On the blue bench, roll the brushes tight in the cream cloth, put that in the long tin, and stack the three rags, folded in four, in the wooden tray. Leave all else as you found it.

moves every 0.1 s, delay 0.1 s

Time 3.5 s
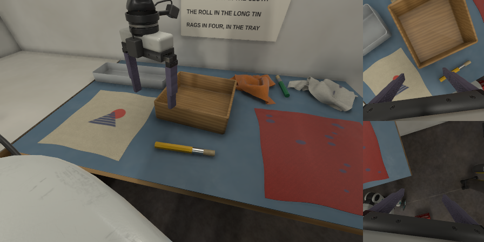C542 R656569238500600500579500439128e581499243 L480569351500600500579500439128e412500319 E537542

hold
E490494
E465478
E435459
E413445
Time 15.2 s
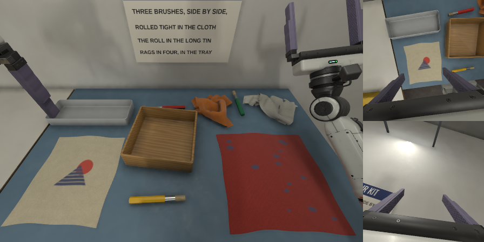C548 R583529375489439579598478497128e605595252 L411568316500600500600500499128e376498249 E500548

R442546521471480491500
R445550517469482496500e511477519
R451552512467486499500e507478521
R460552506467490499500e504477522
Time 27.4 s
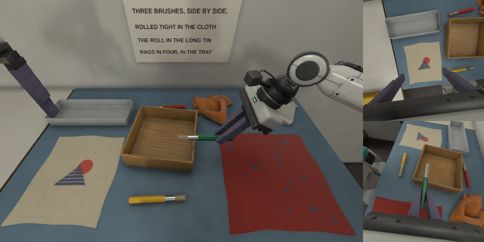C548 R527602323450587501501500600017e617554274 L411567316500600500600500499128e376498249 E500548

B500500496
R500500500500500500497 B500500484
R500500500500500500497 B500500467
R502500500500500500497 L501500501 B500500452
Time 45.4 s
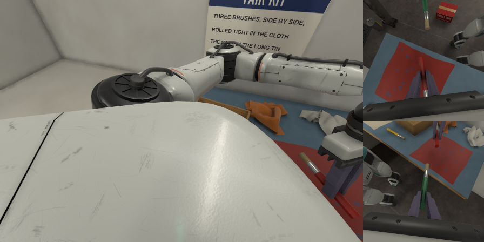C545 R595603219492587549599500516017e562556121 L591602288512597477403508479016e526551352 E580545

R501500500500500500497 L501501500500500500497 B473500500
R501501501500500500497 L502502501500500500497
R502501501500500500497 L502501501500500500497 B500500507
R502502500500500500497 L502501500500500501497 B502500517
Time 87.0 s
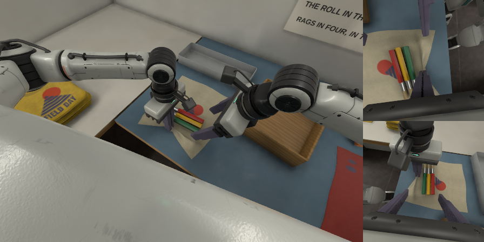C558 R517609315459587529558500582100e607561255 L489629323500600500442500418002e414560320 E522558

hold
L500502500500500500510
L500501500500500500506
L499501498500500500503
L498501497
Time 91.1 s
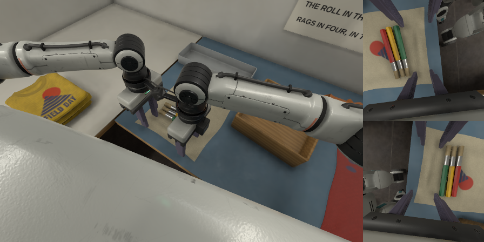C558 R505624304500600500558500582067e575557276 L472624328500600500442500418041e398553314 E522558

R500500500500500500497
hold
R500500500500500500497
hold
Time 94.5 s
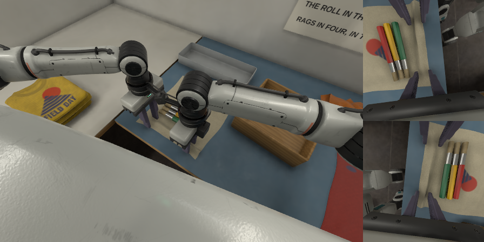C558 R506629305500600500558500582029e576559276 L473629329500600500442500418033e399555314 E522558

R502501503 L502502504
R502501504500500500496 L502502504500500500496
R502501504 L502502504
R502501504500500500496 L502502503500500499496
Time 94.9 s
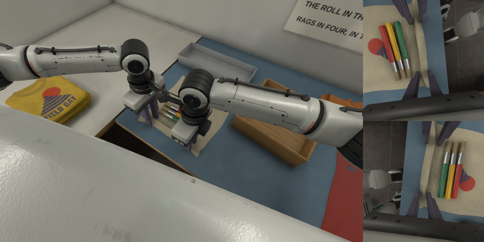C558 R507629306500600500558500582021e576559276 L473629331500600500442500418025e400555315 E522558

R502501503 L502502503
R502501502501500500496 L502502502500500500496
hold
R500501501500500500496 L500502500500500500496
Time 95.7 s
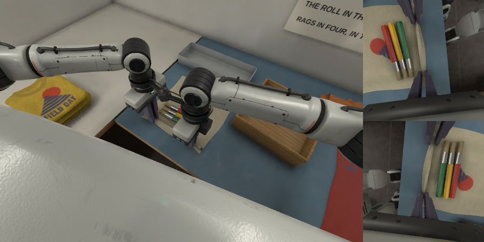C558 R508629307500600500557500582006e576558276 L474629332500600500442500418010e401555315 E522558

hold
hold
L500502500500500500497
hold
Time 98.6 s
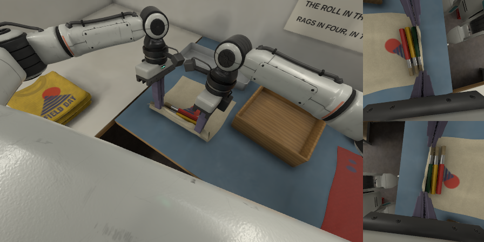C558 R514620316481597487556522580002e582557274 L480620340495597477444478420002e415554322 E522558

R506501507496501504500 L505500508495500502500
R506501508496500505500 L505501508495499502500
R506501508496500505500 L505501508495499502500
R506501508496501504500 L505501508495500502500
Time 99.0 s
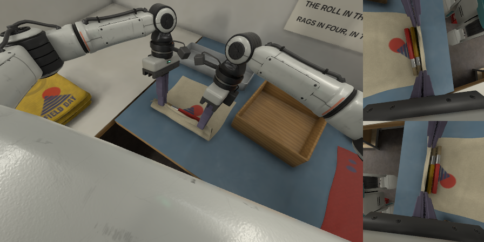C558 R517621319473595482555531578002e582558273 L483621343492595469445470422002e423554324 E522558

R505501508497501504500 L505501508495500502500
R505502508497501504500 L505502508494499502500
R506503508496501505500 L506502508494499502500
R506503508496501505500 L506503508495499502500
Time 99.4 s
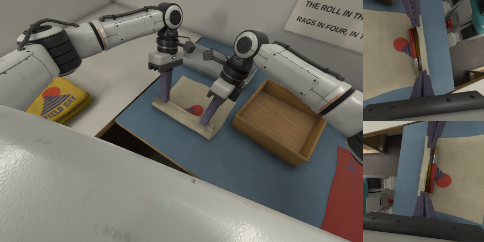C558 R519621323467591477553539575002e580559274 L485621347489591460447461425002e433555326 E522558

R506503507496501505500 L506504509495499502500
R505503507497501504500 L505503508495499502500
R503502504498500503500 L502501505497500501500
L500500502
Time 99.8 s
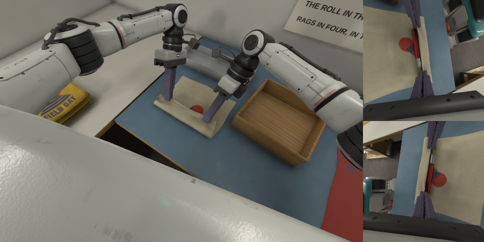C558 R521622326459587472551547572002e577559275 L487623350488587452449453428002e445554327 E522558

R500500500
hold
hold
L500500500499500500510
L500500501499500500513
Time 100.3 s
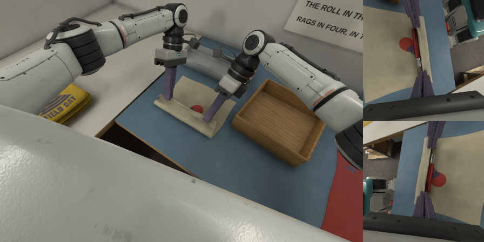C558 R521623326459587472550547572002e576559275 L487623350488587453449454428002e446554327 E522558

L501500501
L501500501500500500512
L501499501
L501499501
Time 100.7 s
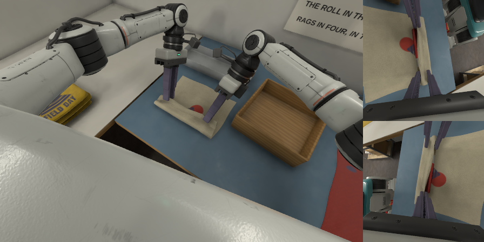C558 R522623326459587472551547572002e576559275 L488623351488587452449453428022e448554327 E522558

L501500501
hold
hold
L501496502501500500506
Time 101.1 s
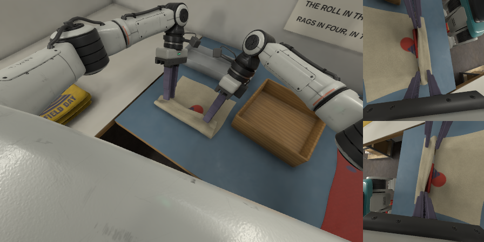C558 R522623326459587472551547572002e576559275 L488622351488587452449453428022e448554327 E522558

L502493505501500499512
L502492506501499498500
L502493504502499497518
L501493503503499496500
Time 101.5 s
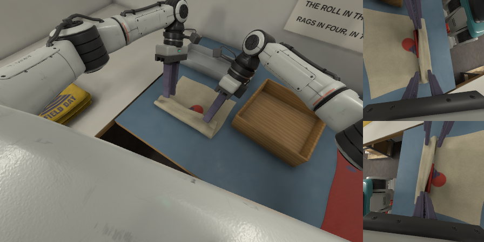C558 R521623326459587472551547572002e576559275 L489620353490588453449455427040e447552327 E522558

L501494502502499496509e486495501
L502496500502499495500
L502496498503499494509
L502497495503498493500
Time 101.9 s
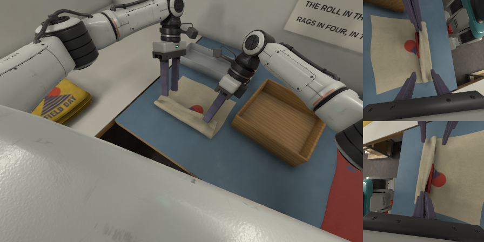C558 R521623326459587472550547572002e576559275 L489617354496590456447461425049e442551327 E522558

L505496493504498491509
L507497490504498489500
L507497488504498488510
L508497487505498486500
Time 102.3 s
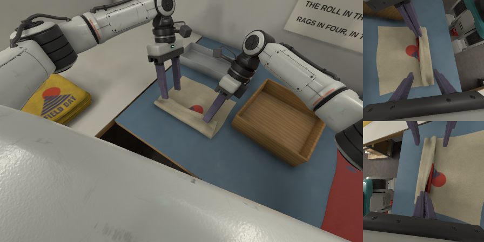C558 R521623326459587472550547572002e576559275 L491616350509592462444473421067e429553326 E522558

L510498484505498485509
L510499482505499484500
L509499482506500485500
L505499489503500490500
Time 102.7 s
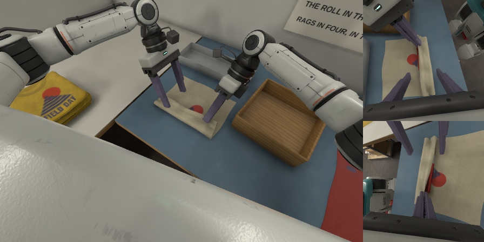C558 R521623326459587472550547572002e576559275 L495615343531590470443493418086e413557320 E522558

L502499496
hold
L500500500500500500500
hold
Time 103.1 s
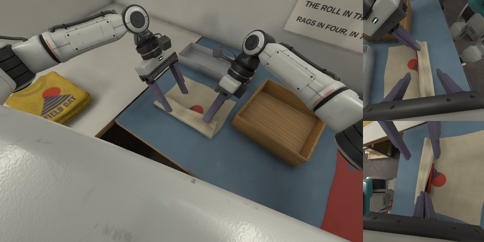C558 R521623326459587472550547572002e576559275 L497615340539588473442500418086e408558318 E522558

hold
R500500501500500500507
R501500501500500500513
R501499501
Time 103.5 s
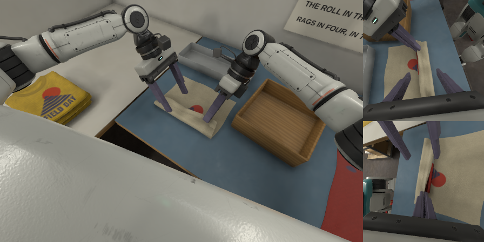C558 R522623326459587472551547572002e576559275 L497615341539588473443500418086e408558318 E522558

R501499501500500500520
hold
R500500501
hold
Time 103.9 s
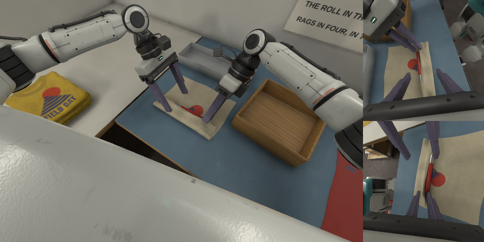C558 R522622326459587472551547572022e576559275 L497615341539588473442500418086e408558318 E522558

hold
hold
R502497502501501500505
R504494504502501499509
R505493504503500499500
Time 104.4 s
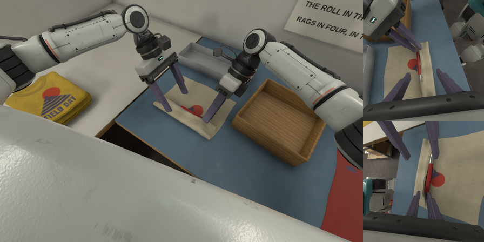C558 R522622327459587473551547572022e576559275 L497615341539588473442500418086e408558318 E522558

R504493503503500499514
R503493503504501500500
R502493502504501500516
R502493499504501499500e515496494
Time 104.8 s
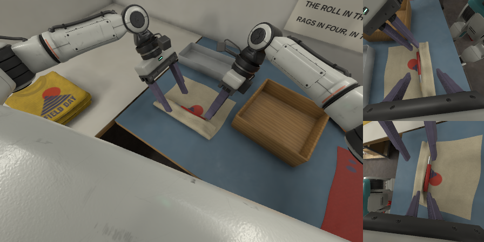C558 R524619329460589478552542574022e580558274 L497615341539588473442500418086e408558318 E522558

R501493498506501499500
R501493498507501500500
R501493497507502501503
R501493496508502501500
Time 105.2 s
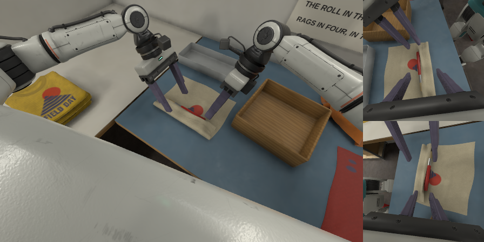C558 R525615328461591488554534577041e589557270 L497615341539588473442500418086e408558318 E522558

R501493495509502501500
R501493494510502501500
R500493493511501501504
R500494492512501501500
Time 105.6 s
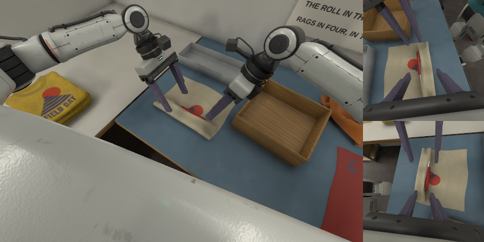C558 R525612326460591501556524579041e596558265 L497615341539588473442500418086e408558318 E522558

R500494491512501501500
R500493490513501501500
R499493490515501502503
R499494489516500502500
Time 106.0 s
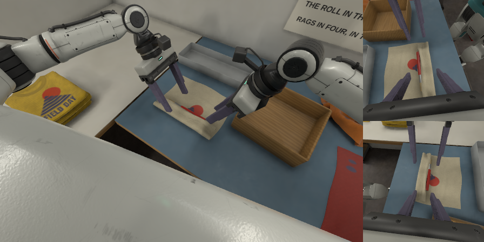C558 R525609322459589520557508582045e605560256 L497615341539588473442500418086e408558318 E522558

R499494488516500502500
R498494486516499502500
R498494486516498502500
R498496491510499502500e510503482
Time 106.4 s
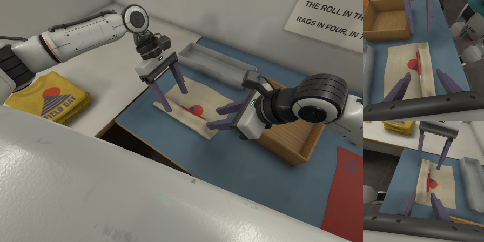C558 R524606317457580541557489581048e613564244 L497615341539588473442500418086e408558318 E522558

R499499497503500501503
hold
hold
hold
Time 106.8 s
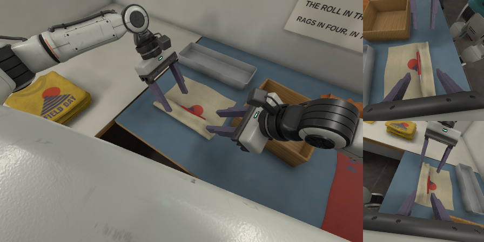C558 R524605314455575548557482580048e616564240 L497614341539588473442500418086e408558317 E522558

R500500500500500500503
hold
R500500500
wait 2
L502505498
L504510495
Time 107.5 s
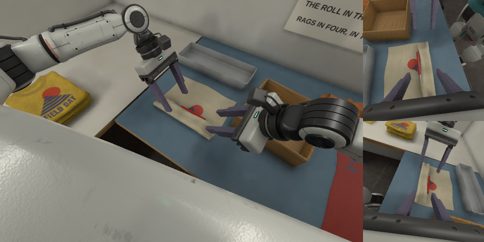C558 R524605314455575548557482580051e616564240 L497615341539588473443500418086e408558318 E522558

L505512494
L504511495500500500497
L503510496
L503509497
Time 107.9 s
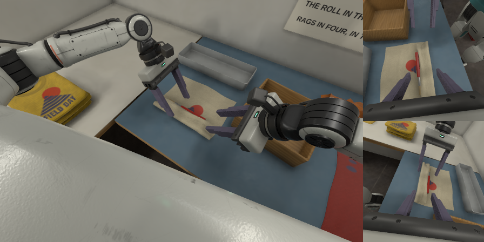C558 R524605314455575548557482580051e616564240 L498619338539588473442500418086e408560317 E522558

L503509498
L503509498
L503508498
L502508499500500500497
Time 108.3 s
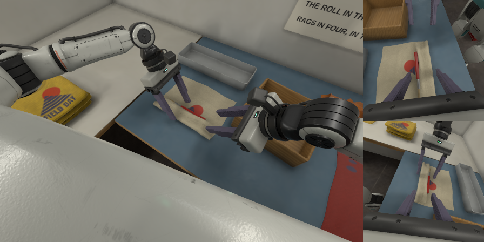C558 R524605314455575548557482580051e616564240 L500623337539588473442500418083e409562317 E522558

L501508499e502500501
L501507499
L501504500
hold
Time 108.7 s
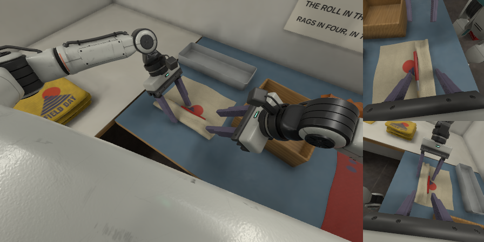C558 R524605314455575548557482580051e616564240 L501627337539588473442500418080e410563317 E522558

hold
hold
L500500500500500500497
L500500500500500500496
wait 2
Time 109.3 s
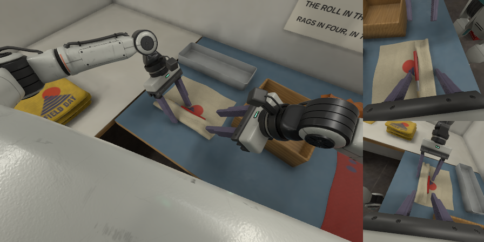C558 R524605314455575548557482580051e616564240 L501627337539588473442500418077e410563317 E522558

L500500500500500500497
hold
L500500500500500500497
hold
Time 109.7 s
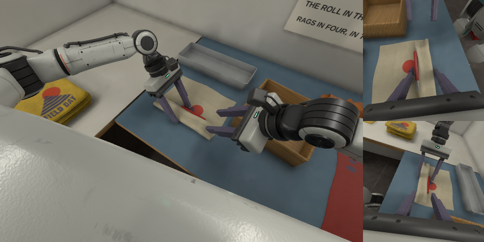C558 R524605314455575548557482580051e616564240 L501627337539588473442500418070e410563317 E522558

L500500500500500500497
hold
L500500500500500500497
hold
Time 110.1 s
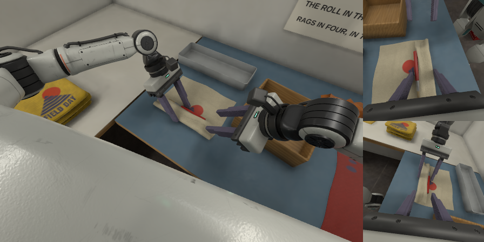C558 R524605314455575548557482580051e616564240 L501627337539588473442500418064e410563317 E522558

L500500500500500500497
hold
L500500500500500500497
hold
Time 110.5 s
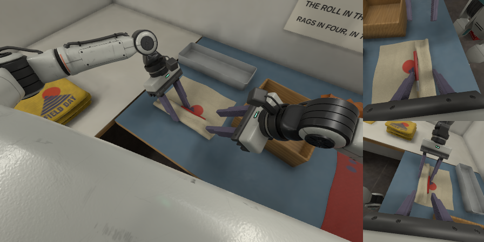C558 R524605314455575548557482580051e616564240 L501627337539588473442500418058e410563317 E522558

L500500500500500500497
hold
L500500500500500500497
hold
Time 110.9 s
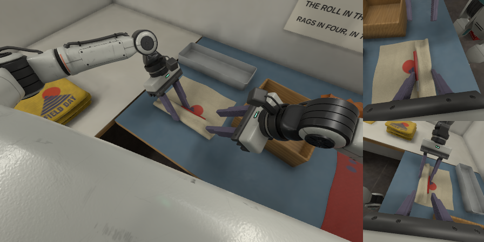C558 R524605314455575548557482580051e616564240 L501627337539588473442500418053e410563317 E522558

hold
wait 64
L500499500497500502500
L500497500494500505500
L500496499493500506500
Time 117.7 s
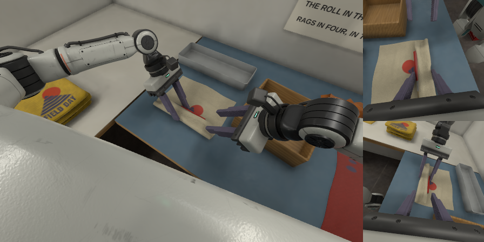C558 R524605314455575548557482580051e616564240 L501627337537588470442496418053e413563318 E522558

L499496498493500505500
L499496499493500505497
L500495499492500505496
L500495499492500505500
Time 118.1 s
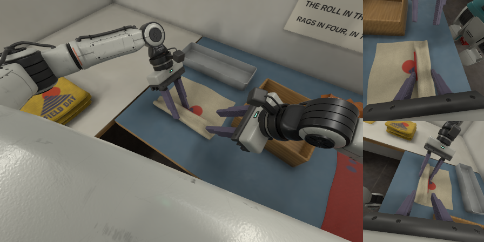C558 R524605314455575548557482580051e616564240 L500625336530587461443484419053e418562320 E522558

L500495499493500505500
L500495499493500505500
L499496499493500505508
hold
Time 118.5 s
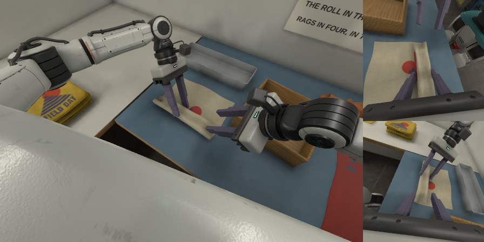C558 R524605314455575548557482580051e616564240 L500623336523584451445470422052e425561323 E522558

L500499500
L500500500500500500500
hold
hold
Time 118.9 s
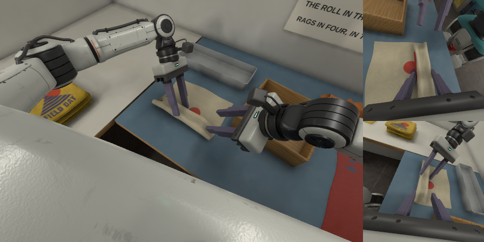C558 R524605314455575548557482580051e616564240 L500623336521583448446466423052e428561323 E522558

hold
hold
hold
hold
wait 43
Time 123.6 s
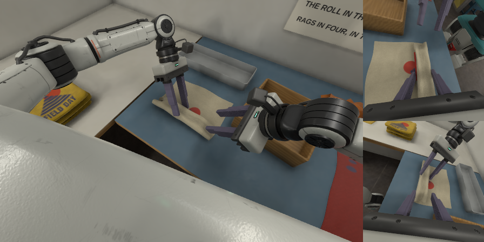C558 R524605314455575548557482580051e616564240 L500623336521583448446466423052e428561323 E522558

hold
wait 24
R498499497503499498500 L499498498498500501500
R495498494507499496500 L498496497496500503500
R494497493509500496500 L498495497495500503500
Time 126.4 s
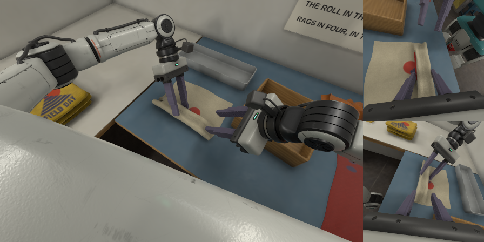C558 R523605313457574552556477580051e615565239 L500622335519582446447463424052e429561324 E522558

R494497493508500496500 L498495497495500503500
R494498494508500496500 L498496497495500503500
R494499495508499496500 L498496496496500503500
R494500495508499496500 L498495496496500504500
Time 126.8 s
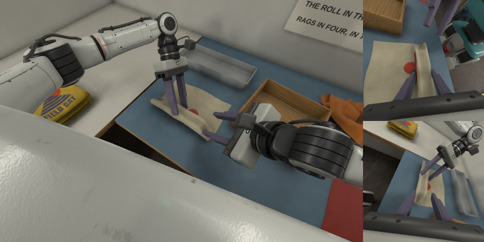C558 R521604311461570560554465576051e614568239 L499620334516579441448455427052e432561324 E522558

R494499495508500496500 L498495497495500504500
R494499495508500496500 L497496497494500503500
R495500496508499496500 L497496496495500503500
R494500496507499496500 L497496496495500504500
